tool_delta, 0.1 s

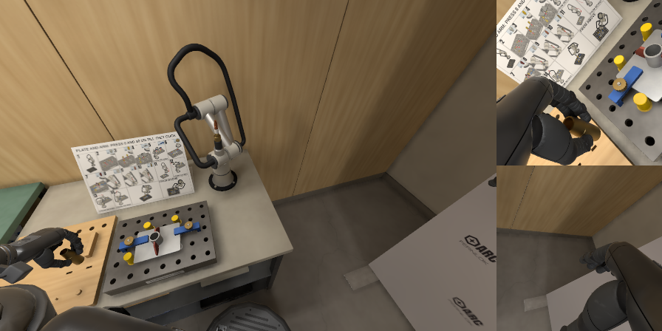R 486 275 181, 0 100 0, 37 0 93, 96, tips 15 -12 123, 21 106 124, 4 106 125, -13 107 122, -28 104 102. L -483 516 179, -1 100 -1, -3 -1 -100, 14, tips 15 -31 124, 24 -59 126, 6 -60 125, -10 -41 57, -21 -41 52. Base. Head 12 44. Camera 710, 0 70 72, 100 0 0

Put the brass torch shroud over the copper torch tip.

R500499499t500500500 L541460460501501499486t503479493i498511496m500510496r499499500l500499499 B500500500
